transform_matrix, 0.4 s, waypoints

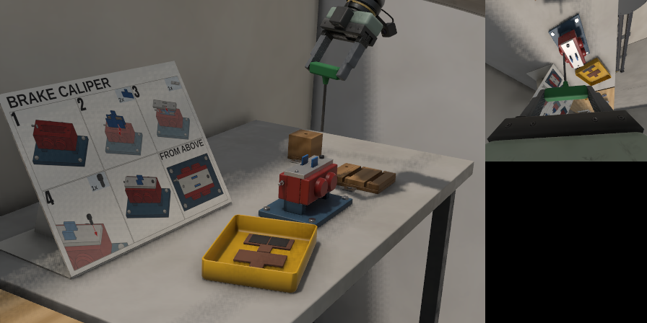R 551 -194 268, 21 54 -81, -93 36 0, 79. Camera -61 1075 524, 51 -81 -31, -84 -54 4
matrix: -0.291 -0.934 0.209 0.551 -0.761 0.358 0.541 -0.194 -0.580 -0.002 -0.815 0.268; gripper: 0.079

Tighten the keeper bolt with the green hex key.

matrix: -0.237 -0.956 0.171 0.543 -0.780 0.292 0.554 -0.182 -0.580 -0.002 -0.815 0.244; gripper: 0.069
